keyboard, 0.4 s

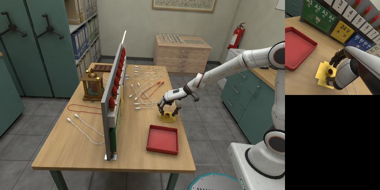R 213 713 830, -6 100 -1, -98 -6 18, 50, tips 21 31 176, 33 102 178, 9 102 178, -14 57 94, -30 55 85. Base. Camera 753, 3 57 82, 100 -6 0

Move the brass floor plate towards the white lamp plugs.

> f9 s1
